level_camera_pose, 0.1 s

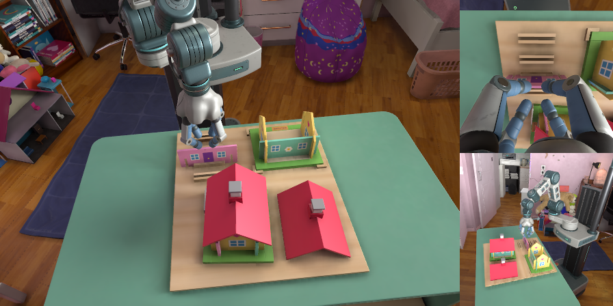R -93 558 523, 0 100 0, 76 0 -65, 31, tips 0 -25 158, 25 0 157, 0 25 157, -25 0 157. Camera 683, -4 77 64, 100 5 0
R477639381500600500576500435031t500500500i500500500m500500500r500500500

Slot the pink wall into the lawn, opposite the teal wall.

R477641381
